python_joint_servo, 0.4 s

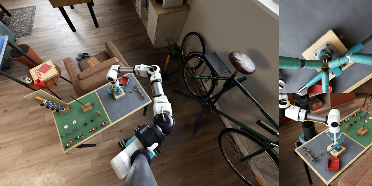R joints 79 40 -96 77 -96 75 -154, 586 -185 98, 0 0 -100, 98 22 0, 13, tips 0 -13 166, 11 6 167, -11 6 167. Torso joints 403. Camera 37 -46 1165, 32 -26 -91, -63 -78 0
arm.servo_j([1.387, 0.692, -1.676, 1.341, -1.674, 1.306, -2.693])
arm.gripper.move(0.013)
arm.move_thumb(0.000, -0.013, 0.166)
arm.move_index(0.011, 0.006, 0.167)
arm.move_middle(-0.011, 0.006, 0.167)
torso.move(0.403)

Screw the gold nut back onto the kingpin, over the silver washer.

arm.servo_j([1.374, 0.693, -1.679, 1.343, -1.688, 1.282, -2.689])
arm.gripper.move(0.000)
arm.move_thumb(0.000, -0.009, 0.164)
arm.move_index(0.006, 0.004, 0.164)
arm.move_middle(-0.006, 0.004, 0.164)
